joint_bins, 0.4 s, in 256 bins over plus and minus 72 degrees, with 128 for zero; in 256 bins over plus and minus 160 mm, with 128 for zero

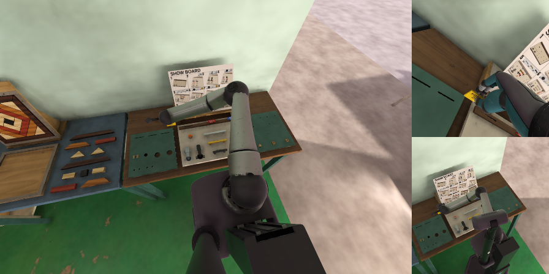R joints 11 82 63 92 54 -62 -82, 593 259 989, 3 0 -100, 100 1 3, 0, tips 15 40 124, 24 53 125, 7 53 125, -10 42 57, -22 42 51. Torso joints 883. Base. Head -12 60. Camera 9 142 1752, 49 -10 -87, -20 -98 0

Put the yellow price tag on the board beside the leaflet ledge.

145 130 122 137 114 137 131 1 128 128 128 128 128 128 128 128 128 128 128 128 128 128 128 129 128 128 128 128 128
